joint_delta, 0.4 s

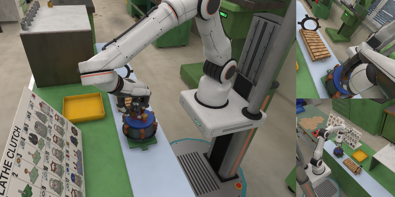R joints -18 28 88 -57 131 122, 498 85 974, -6 -6 -100, -86 -50 8, 13, tips 21 52 175, 33 82 177, 10 90 179, -14 59 86, -30 57 78. Torso joints 489. Base. Camera 642 705 1498, -26 -77 -59, -95 30 4

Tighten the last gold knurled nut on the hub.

R606512477712502778502t500499500i500501501m500501500r500500499l500500501 B500500500
